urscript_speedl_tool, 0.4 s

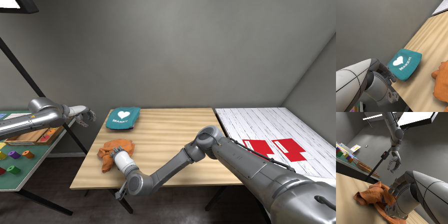R -267 613 334, -45 74 50, -50 -67 55, 33, tips 15 26 134, 25 76 135, 7 76 135, -12 76 131. L -465 513 509, -1 100 9, -35 8 -93, 28, tips 15 -29 135, 25 -73 136, 7 -73 136, -12 -73 131. Base. Camera 676, 0 65 76, 100 0 0

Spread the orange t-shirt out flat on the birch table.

speedl(in_tool([0.001, 0.036, 0.038, 0.00, 0.00, 0.00]), a=5) # right
rq_move(173) # right
set_thumb([0.000, 0.000, 0.000]) # right
set_index([0.000, 0.000, 0.000]) # right
set_middle([0.000, 0.000, 0.000]) # right
set_ring([0.000, 0.000, 0.000]) # right
speedl(in_tool([0.000, 0.000, 0.000, 0.00, 0.00, 0.00]), a=5) # left
rq_move(187) # left
set_thumb([0.000, 0.000, 0.000]) # left
set_index([0.000, 0.000, 0.000]) # left
set_middle([0.000, 0.000, 0.000]) # left
set_ring([0.000, 0.000, 0.000]) # left
set_base([0.000, 0.000, 0.000])
